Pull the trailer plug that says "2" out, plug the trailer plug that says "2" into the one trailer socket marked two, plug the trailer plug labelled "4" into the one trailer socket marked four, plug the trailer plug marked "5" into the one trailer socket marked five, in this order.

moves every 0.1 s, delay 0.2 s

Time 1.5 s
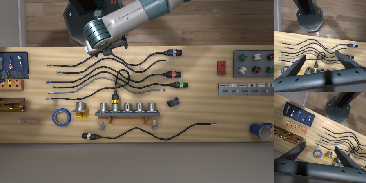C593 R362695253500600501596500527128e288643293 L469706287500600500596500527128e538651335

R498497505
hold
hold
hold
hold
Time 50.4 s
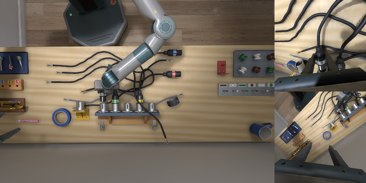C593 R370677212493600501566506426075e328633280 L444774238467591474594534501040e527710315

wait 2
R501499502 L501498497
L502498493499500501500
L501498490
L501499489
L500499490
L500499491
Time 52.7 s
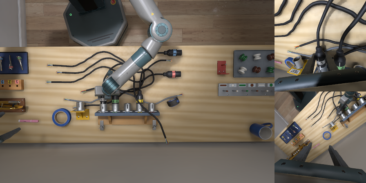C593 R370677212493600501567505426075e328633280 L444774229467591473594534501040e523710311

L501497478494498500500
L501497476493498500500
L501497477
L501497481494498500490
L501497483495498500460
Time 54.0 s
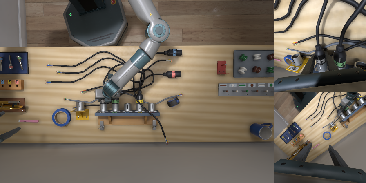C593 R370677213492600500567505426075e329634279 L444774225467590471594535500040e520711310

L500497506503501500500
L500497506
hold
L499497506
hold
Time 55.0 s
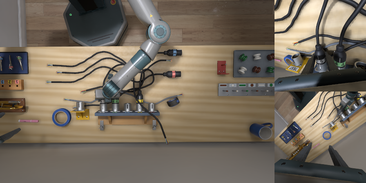C593 R370677212493600501567506426075e328633280 L444774225466590472594535500040e521710310

hold
L500499501
hold
hold
hold
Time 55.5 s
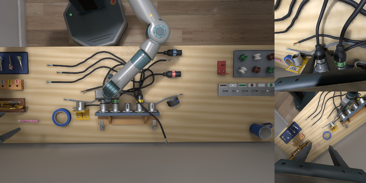C593 R370677212493600501567506426075e328633280 L444774225466590472594535500040e521710310

L500499502500500500511
hold
hold
L501499501
L501498502
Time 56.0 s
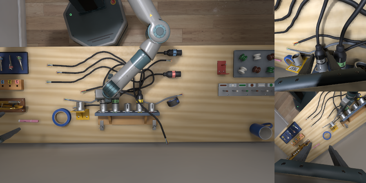C593 R370677212493600501566506426075e328633280 L444774225466590472594535500051e521710310

L502492505502501499500
L504484509
L508472511
L512463512501500499524
L517455512503498498500
L521450512505497495500
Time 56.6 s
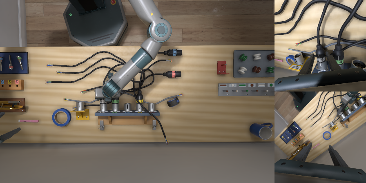C593 R370677212493600501567506426075e328633280 L447765229467591474594534501075e523706311

L524447513507496493500
L526445513509495491500
L525448512509495491500
L522454511508496492500
L517464509506497494500
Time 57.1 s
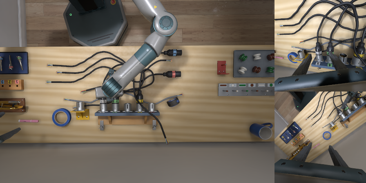C593 R370677212493600501566506426075e328633280 L456746233477595481596525509075e525690312

L512474507504498496500
hold
L503493502
hold
hold
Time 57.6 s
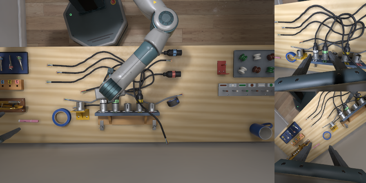C593 R370677212493600501567506426075e328633280 L461736235483597486597519513075e524683311

hold
L500499502
hold
hold
hold
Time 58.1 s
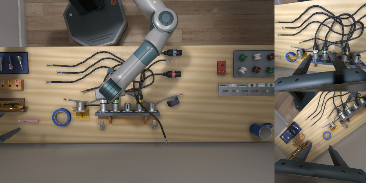C593 R370677212493600501567506426075e328633280 L461736235483598486597519513075e524683311

hold
hold
hold
hold
hold
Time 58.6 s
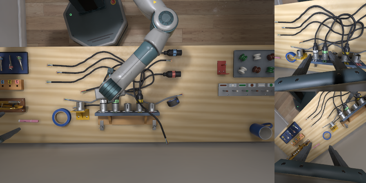C593 R370677212493600501567506426075e328633280 L461736235483598486597519513075e524683311

done
